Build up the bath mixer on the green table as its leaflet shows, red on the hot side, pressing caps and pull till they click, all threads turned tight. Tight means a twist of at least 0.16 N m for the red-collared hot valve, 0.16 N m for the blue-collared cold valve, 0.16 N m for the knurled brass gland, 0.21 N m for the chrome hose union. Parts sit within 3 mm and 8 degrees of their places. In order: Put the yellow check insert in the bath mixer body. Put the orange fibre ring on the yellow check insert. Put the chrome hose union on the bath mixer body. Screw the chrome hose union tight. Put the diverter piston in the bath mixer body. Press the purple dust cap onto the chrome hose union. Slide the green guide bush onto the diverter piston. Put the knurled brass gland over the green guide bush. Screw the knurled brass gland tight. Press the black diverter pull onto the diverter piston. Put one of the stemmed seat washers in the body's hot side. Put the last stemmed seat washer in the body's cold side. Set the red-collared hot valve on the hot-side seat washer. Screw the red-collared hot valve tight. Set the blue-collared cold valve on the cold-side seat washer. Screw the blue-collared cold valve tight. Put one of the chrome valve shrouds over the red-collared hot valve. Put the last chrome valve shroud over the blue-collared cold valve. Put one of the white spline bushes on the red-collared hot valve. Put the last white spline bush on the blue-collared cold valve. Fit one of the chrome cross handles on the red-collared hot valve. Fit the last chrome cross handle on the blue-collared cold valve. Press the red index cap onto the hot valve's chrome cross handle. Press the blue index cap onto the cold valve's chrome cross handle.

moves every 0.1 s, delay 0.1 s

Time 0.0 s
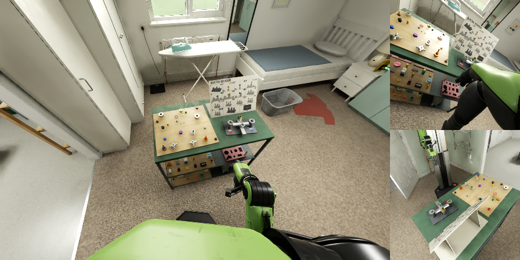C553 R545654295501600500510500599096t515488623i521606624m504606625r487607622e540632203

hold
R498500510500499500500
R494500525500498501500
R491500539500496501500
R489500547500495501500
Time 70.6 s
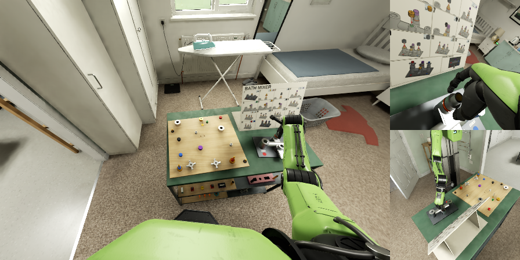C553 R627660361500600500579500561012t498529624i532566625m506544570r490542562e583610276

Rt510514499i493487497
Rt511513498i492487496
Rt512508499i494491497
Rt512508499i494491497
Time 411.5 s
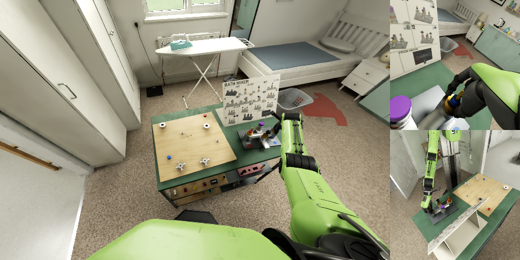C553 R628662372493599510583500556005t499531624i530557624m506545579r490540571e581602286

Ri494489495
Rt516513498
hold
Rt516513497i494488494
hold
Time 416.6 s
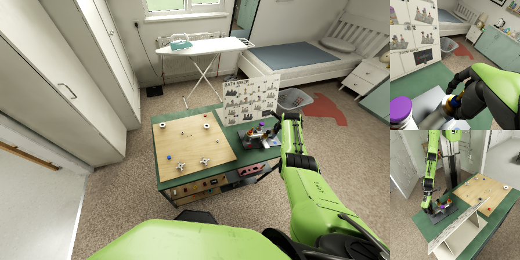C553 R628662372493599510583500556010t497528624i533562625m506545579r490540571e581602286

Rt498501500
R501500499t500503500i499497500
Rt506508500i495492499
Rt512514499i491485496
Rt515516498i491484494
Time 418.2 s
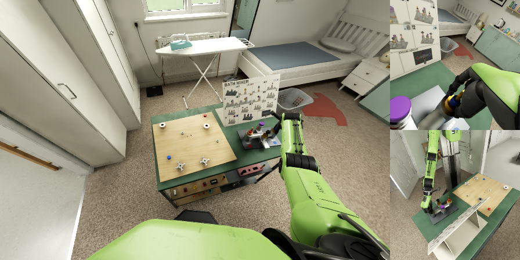C553 R628662372493599510583500556005t499531624i528558625m506545579r490540571e581602286

Rt499497500i505504500
Rt500496500i503506500
Rt504492501i497508501
Rt511492500i490509500
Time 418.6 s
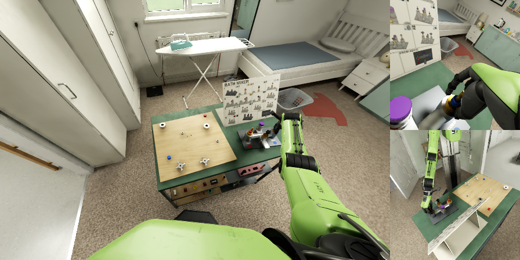C553 R628662372493599510583500556010t498529624i532562625m506545579r490540571e581602286

Rt515493500i486507500
R501500499t499500500i501500500
Rt500501501i499501501m500499498r500500499
Rt505500500i495503500m500499496r500500496
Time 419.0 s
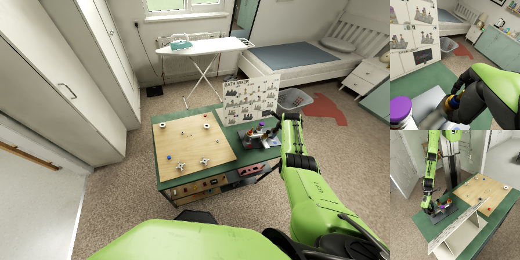C553 R628662372493599510583500556018t506523625i525568626m506545579r490540571e581602286

Rt507499499i492504500m500499496
Rt509497499i495503500r500500497
Rt503497500i497503500
Rt502497500
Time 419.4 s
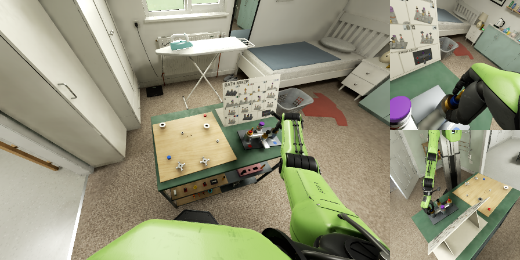C553 R628662372493599510583500556022t515521624i517572626m506544575r490540567e581602286

hold
R499498500
R499489500500501500500
R500477500500502500500
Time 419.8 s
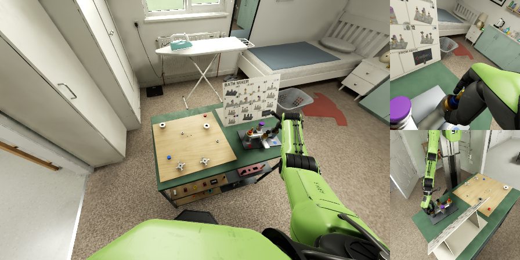C553 R628662372493599510583500556025t515519624i515574626m506544575r490540566e581602286

R500466500500503500500
R500462500500503500500
R499466501500503500500
R499474501
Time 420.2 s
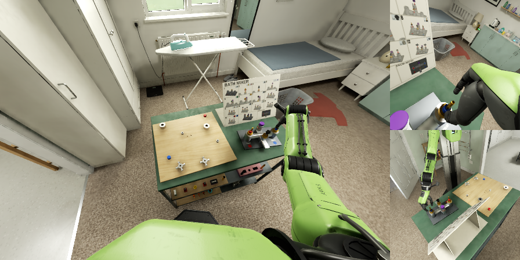C553 R628648372494599511585499552025t515519624i515574626m506544575r490540566e583603284

R500486501499501500500
R500495500
hold
hold
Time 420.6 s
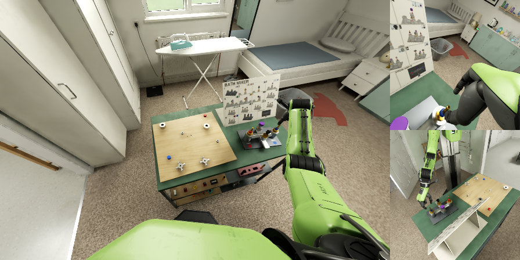C553 R628643372494599510586500551025t515519624i515574626m506544575r490540566e584602285

hold
Rt500496501i501506501m500500505
Rt500486502i502513502m499506525
Rt500476500i505524500m498531544
Rt500475498i507525498m500556543
Rt500482497m501551525
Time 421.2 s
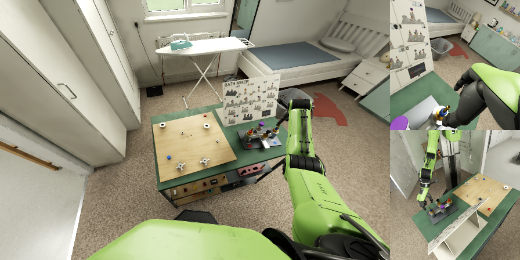C553 R628643372494599510586500551048t515506626i518589627m505550601r490540566e584602285

Ri504508498m501534506
Rt500496499m501515500
hold
hold
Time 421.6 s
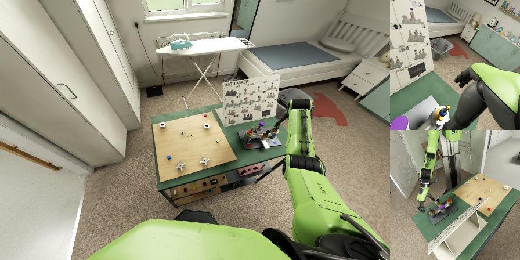C553 R628643372494599510586500551096t515488623i524606624m506604625r490540566e584602285

Rt500504501i500497501m500499500
Rt500515502i500487501m500490500
Rt500516501i500486501m500488500
Rt500513500i500488500m500489500
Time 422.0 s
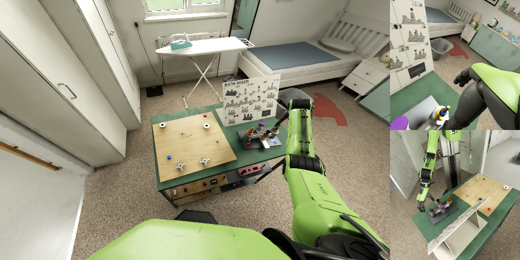C553 R628643372494599510586500551087t515497625i524597626m506601626r490540566e584602285

Rt500510500i500490500m500489500
Rt500507500i500490500m500488500
Rt500507500i500496500m500489500
Rt500504500i500496500m500495500
